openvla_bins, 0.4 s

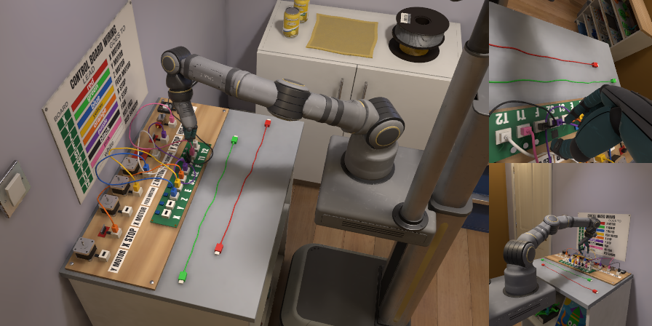R -161 -83 1388, -19 49 85, 35 84 -41, 15, tips 13 20 104, 13 59 105, 5 37 62. Base. Camera 1960, 0 -68 -74

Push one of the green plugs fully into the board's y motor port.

160 114 141 150 129 75 47 128 128 128 128 128 128 128 128 128 128 128 128
